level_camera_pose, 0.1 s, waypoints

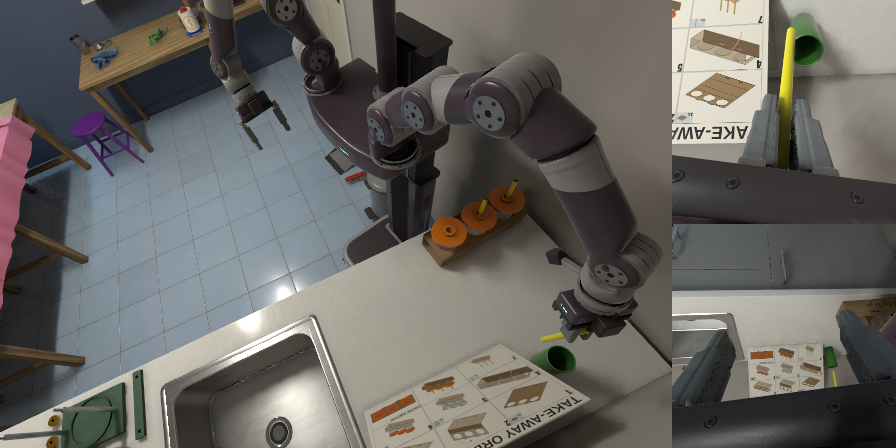R -315 651 709, 33 85 -42, 79 -1 61, 94. L 331 683 119, 6 97 -25, 99 -2 16, 15. Base. Camera 998, -16 85 50, 98 18 0
R421663427533585458579499561094 L583671280506597475599498516015 B500500500

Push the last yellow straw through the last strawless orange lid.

R422663428533584458580499560094 L583671280506597475599498516013 B533476504
